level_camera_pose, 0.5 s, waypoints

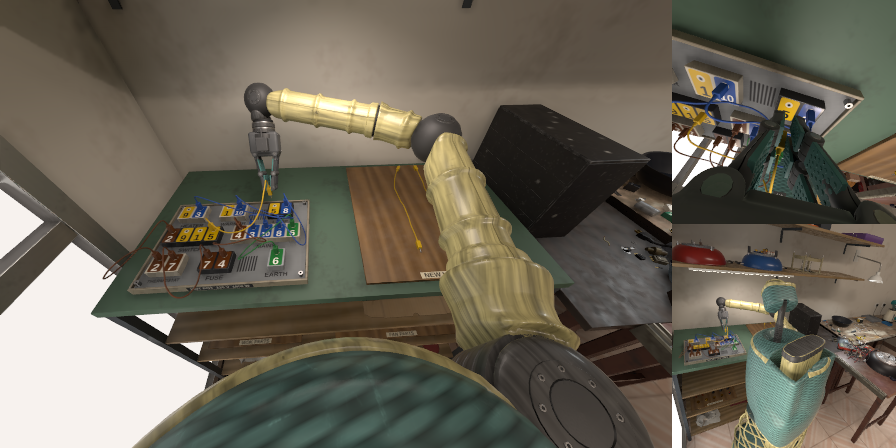R -201 409 561, 4 85 -52, 100 0 7, 11. Base. Head -22 46. Camera 523, 0 72 69, 100 0 0
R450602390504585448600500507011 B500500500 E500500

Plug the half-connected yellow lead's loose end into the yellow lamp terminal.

R450603392504585448600500507000 E501500
